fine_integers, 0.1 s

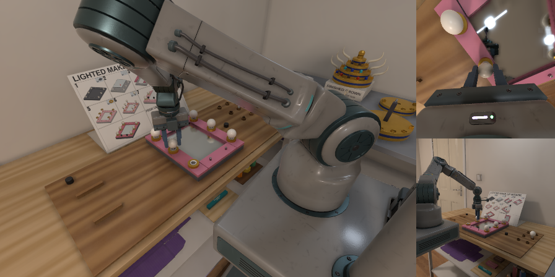R 500 24 76, 0 1 -100, -53 -85 -1, 34. Base. Camera 19 410 534, 52 -62 -59, -77 -64 0
50049,2429,7582,-30115,8547,-11,3369,0,0,0

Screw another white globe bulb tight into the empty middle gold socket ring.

50093,2353,7479,-30375,7837,-101,5169,2,-2,-2
